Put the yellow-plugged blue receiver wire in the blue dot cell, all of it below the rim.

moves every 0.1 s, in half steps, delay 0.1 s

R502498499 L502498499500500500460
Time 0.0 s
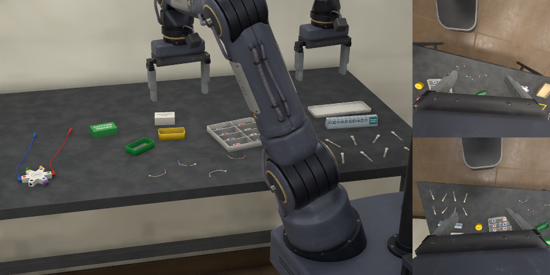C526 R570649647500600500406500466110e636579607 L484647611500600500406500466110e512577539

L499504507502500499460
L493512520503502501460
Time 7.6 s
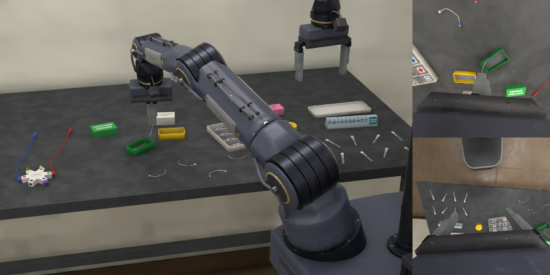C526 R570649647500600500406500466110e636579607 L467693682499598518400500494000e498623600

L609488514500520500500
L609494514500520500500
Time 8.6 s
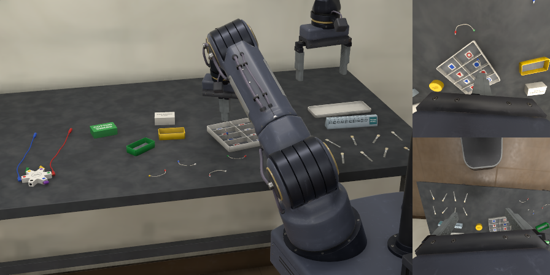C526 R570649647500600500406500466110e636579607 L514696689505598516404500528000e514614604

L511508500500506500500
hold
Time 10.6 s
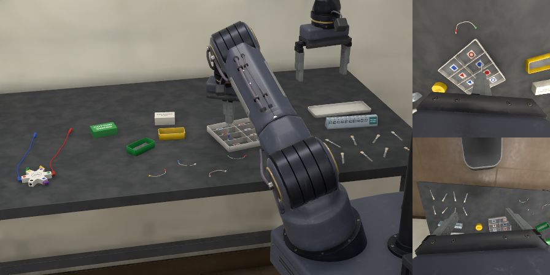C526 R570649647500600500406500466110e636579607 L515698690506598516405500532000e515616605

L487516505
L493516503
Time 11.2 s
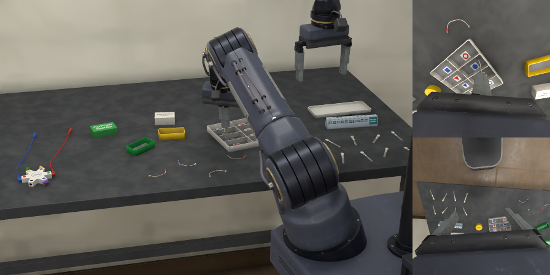C526 R570649647500600500406500466110e636579607 L513703691506599516405500532000e514620607

L525506492
L525506492
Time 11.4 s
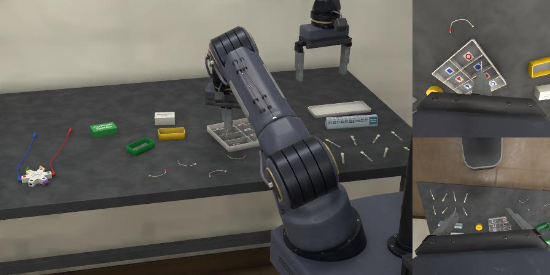C526 R570649647500600500406500466110e636579607 L515704691506598516405500532000e515619607

L523510493
L519510493
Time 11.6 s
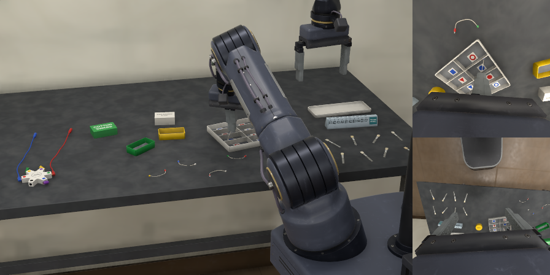C526 R570649647500600500406500466110e636579607 L518705690506598516405500532000e516618607

L512508493
hold
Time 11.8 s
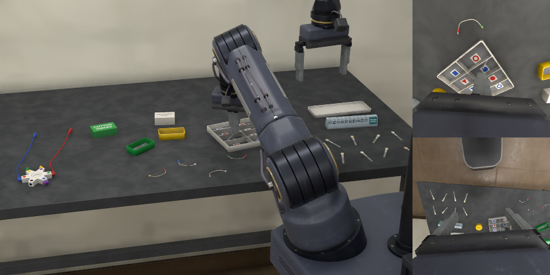C526 R570649647500600500406500466110e636579607 L519706689506599516405500532000e516618607

hold
hold
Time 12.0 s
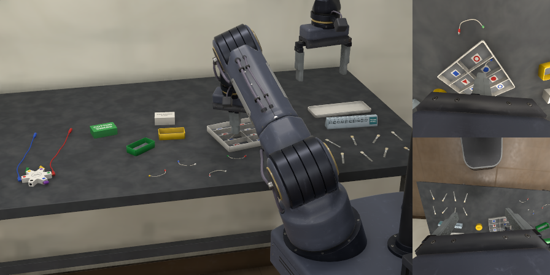C526 R570649647500600500406500466110e636579607 L520706689506599516405500532000e517618607

hold
hold
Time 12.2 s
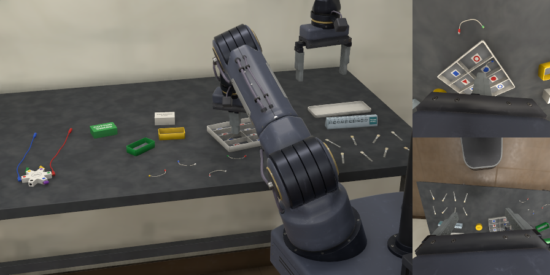C526 R570649647500600500406500466110e636579607 L520706689506599516405500532000e517618607

hold
hold
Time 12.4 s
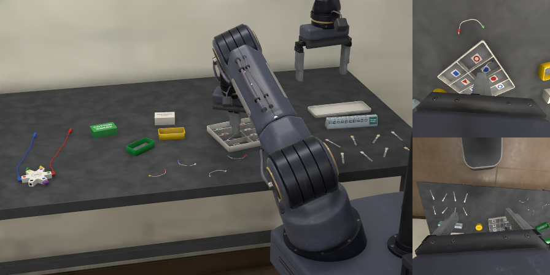C526 R570649647500600500406500466110e636579607 L520706689506599516405500532000e517618607

hold
L504502499
L506506498
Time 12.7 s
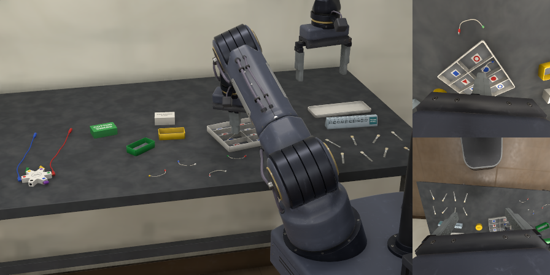C526 R570649647500600500406500466110e636579607 L520706689506599516405500532000e516618607

L507508497
L505510496
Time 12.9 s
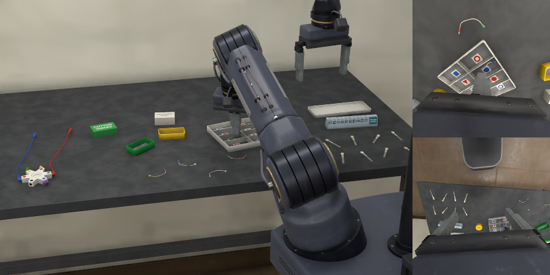C526 R570649647500600500406500466110e636579607 L520707689506598516405500532000e517618607

L503510497
L501510497
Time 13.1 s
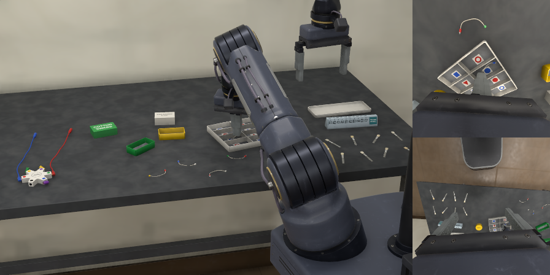C526 R570649647500600500406500466110e636579607 L521708689506599516405500532000e517619607

L502510499
L502508499
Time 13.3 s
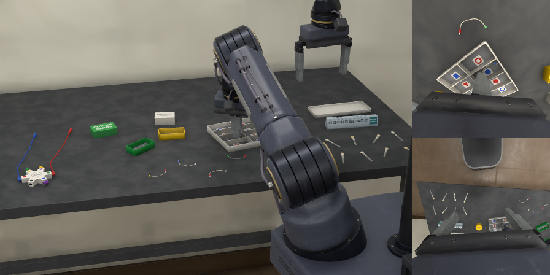C526 R570649647500600500406500466110e636579607 L521709689506599516405500532000e517619608

hold
hold
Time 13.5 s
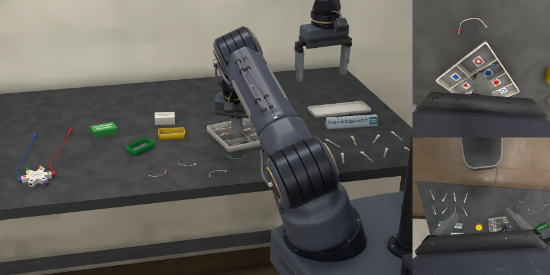C526 R570649647500600500406500466110e636579607 L521710689506599516405500532000e517620608

L501498497
hold
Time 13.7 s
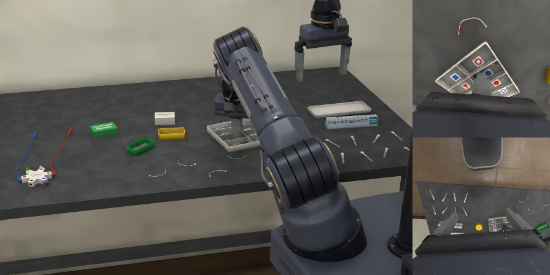C526 R570649647500600500406500466110e636579607 L521711689506599516405500532000e517620608

hold
hold
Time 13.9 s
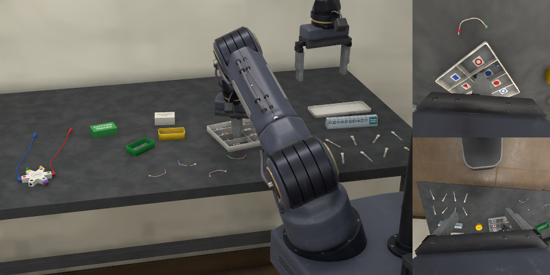C526 R570649647500600500406500466110e636579607 L521711689506599516405500532000e517620608

hold
hold
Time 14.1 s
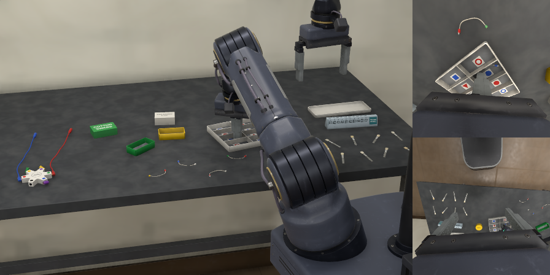C526 R570649647500600500406500466110e636579607 L521711689506599516405500532000e517620608

hold
hold
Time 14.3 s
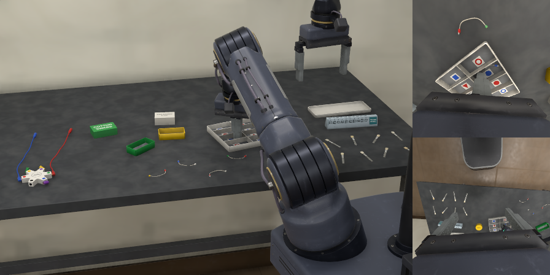C526 R570649647500600500406500466110e636579607 L521711689506599516405500532000e517620608

hold
hold
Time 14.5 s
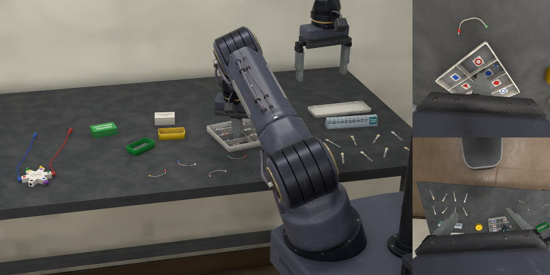C526 R570649647500600500406500466110e636579607 L521711689506599516405500532000e517620608

hold
hold
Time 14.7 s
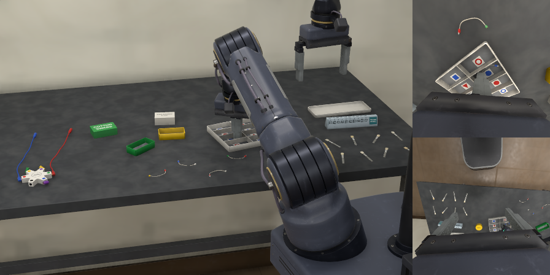C526 R570649647500600500406500466110e636579607 L521711689506599516405500532000e517620608

hold
hold
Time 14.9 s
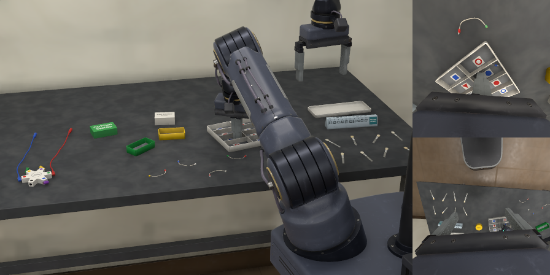C526 R570649647500600500406500466110e636579607 L521711689506599516405500532000e517620608

hold
hold
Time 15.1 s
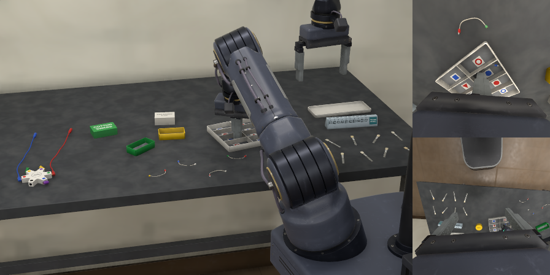C526 R570649647500600500406500466110e636579607 L521711689506599516405500532000e517620608

hold
hold
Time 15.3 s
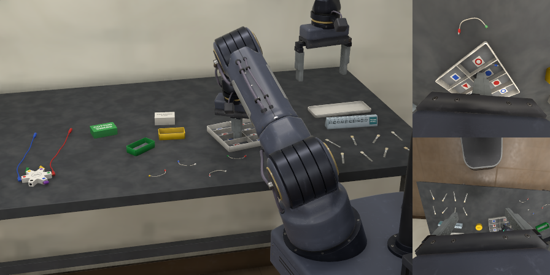C526 R570649647500600500406500466110e636579607 L521711689506599516405500532000e517620608

hold
hold
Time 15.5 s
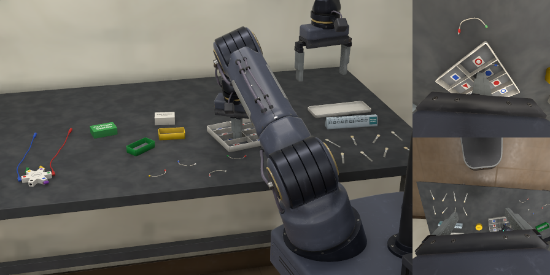C526 R570649647500600500406500466110e636579607 L521711689506599516405500532000e517620608

hold
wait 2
L501498497502502499510
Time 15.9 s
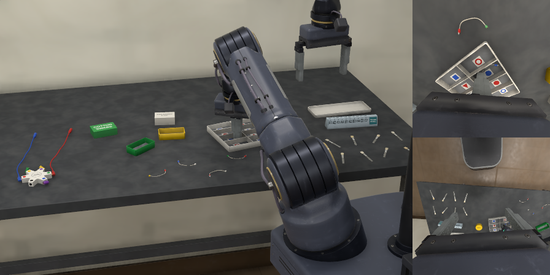C526 R570649647500600500406500466110e636579607 L521711689506599516405500532000e517620608

L501498497502502499508
L499498498501500502500
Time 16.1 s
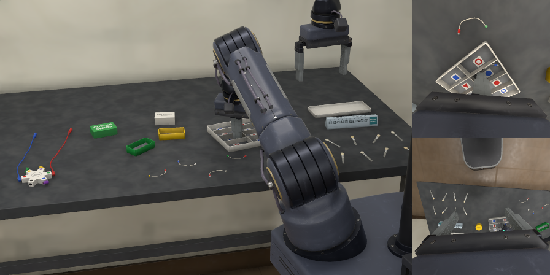C526 R570649647500600500406500466110e636579607 L521710689506598517405500532000e517619608

hold
hold
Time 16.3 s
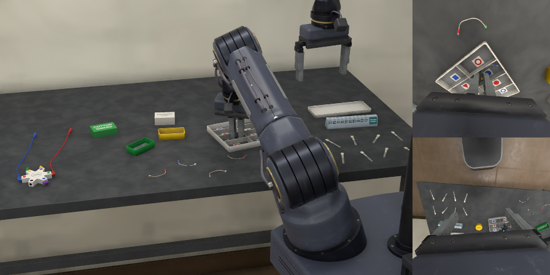C526 R570649647500600500406500466110e636579607 L521710689505598517405500532006e517619608

L501494497
L501488497
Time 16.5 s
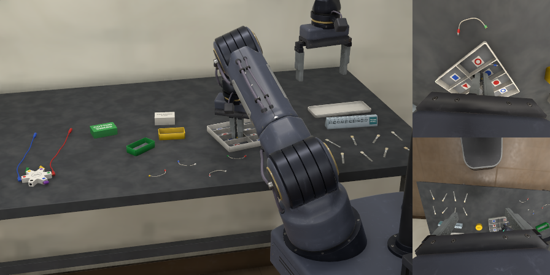C526 R570649647500600500406500466110e636579607 L521710689505598517405500532006e517619608

L501474497
L501460497500500500540
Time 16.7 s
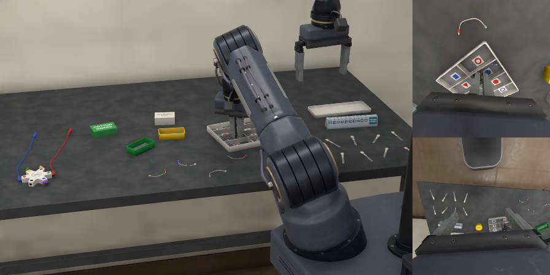C526 R570649647500600500406500466110e636579607 L521709689505598517405500532006e517619608

L501444497500500500540
L502430499500500500540
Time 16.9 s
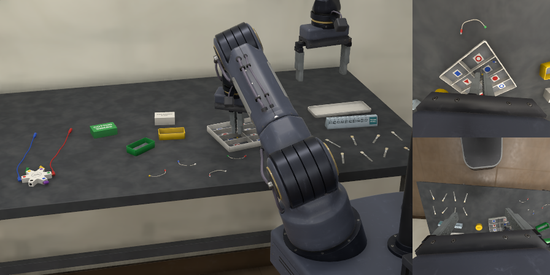C526 R570649647500600500406500466110e636579607 L521704689505598517405500532006e517617607

L501426497500500500540
L499430498500500500540
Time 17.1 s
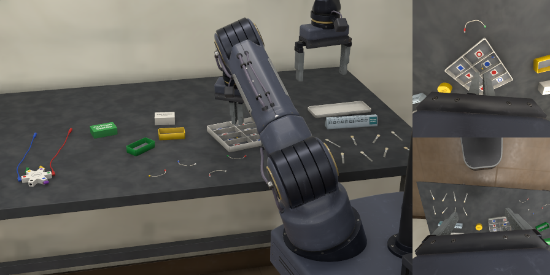C526 R570649647500600500406500466110e636579607 L521695689505598517405500532022e518612604

L499442498500500500540
L501456497500500500540
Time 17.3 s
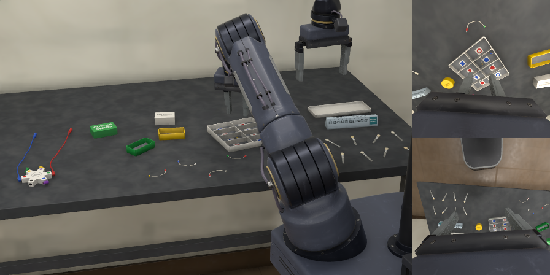C526 R570649647500600500406500466110e636579607 L521690689505598517405500532044e518611604

L501472497500500500540
L501488497500500500540
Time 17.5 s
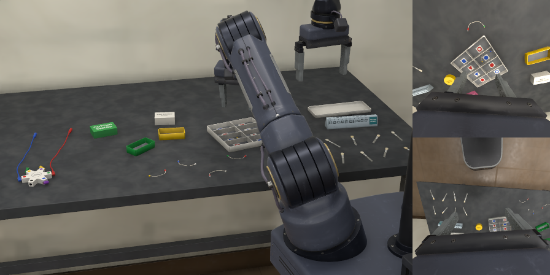C526 R570649647500600500406500466110e636579607 L521686689505598517405500532073e518610603

L501498497500500500530
hold
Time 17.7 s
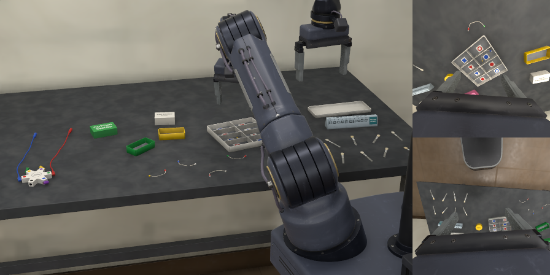C526 R570649647500600500406500466110e636579607 L521685689505598517405500532102e518609602

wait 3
L499500498
hold
